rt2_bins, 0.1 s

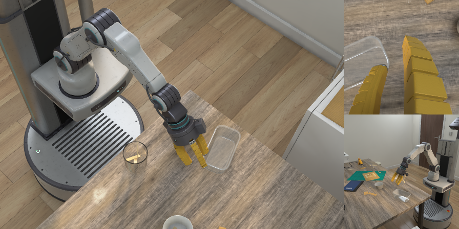R 645 0 114, 60 0 -80, 13 -99 10, 47. Camera 963 -541 1352, -34 41 -85, 74 67 4

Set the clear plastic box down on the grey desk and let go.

0 122 127 138 128 127 127 138
